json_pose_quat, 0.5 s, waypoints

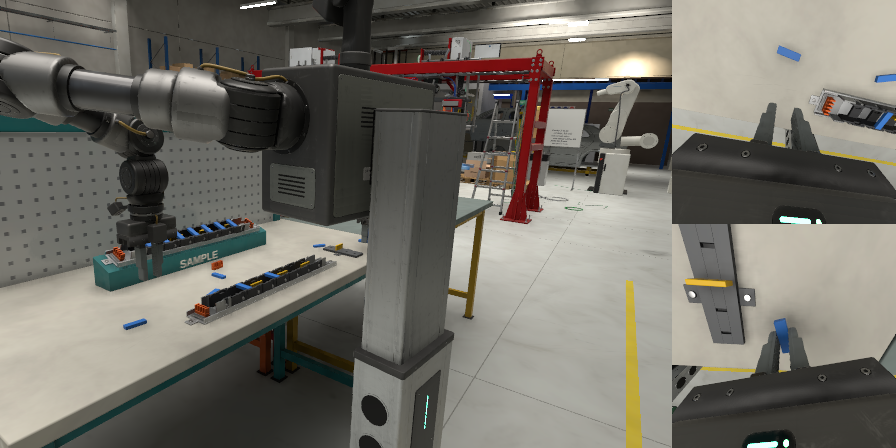R 417 -583 43, 0 0 -100, 39 -92 0, 14. L 353 300 146, 0 0 -100, 11 -99 0, 22. Base. Camera -505 712 476, 62 -75 -23, -76 -64 4
{"right": {"position": [0.417, -0.583, 0.043], "rotation": [0.001, -0.980, -0.198, 0.000], "gripper": 0.014}, "left": {"position": [0.353, 0.300, 0.146], "rotation": [0.001, -0.998, -0.055, 0.001], "gripper": 0.022}, "base": [0.000, 0.000, 0.000]}

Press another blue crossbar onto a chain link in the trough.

{"right": {"position": [0.408, -0.471, 0.075], "rotation": [0.000, -0.985, -0.171, 0.002], "gripper": 0.000}, "left": {"position": [0.353, 0.300, 0.145]}}
